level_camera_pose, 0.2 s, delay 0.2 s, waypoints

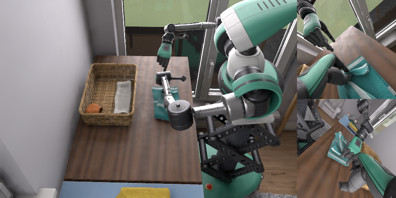R 100 1052 1266, -10 99 -12, -17 -14 -98, 41, tips 15 9 124, 15 85 125, 7 44 74, -10 40 66, -21 40 59. L 93 1113 1142, 0 100 2, -3 2 -100, 0, tips 15 -36 125, 17 -52 126, 6 -45 63, -10 -43 56, -22 -42 51. Base. Camera 1141, 0 72 69, 100 0 0
R525763566490599488483486402041t500500500i500500500m500500500r500500500l500500500 L523778536500600502497502400000t500500500i500500500m500500500r500500500l500500500 B500500500

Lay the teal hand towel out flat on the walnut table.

R525763568490599488483486402041i500499500 L523778537500600502497502400000t501491496i501505497m500502505r500502504l500500503
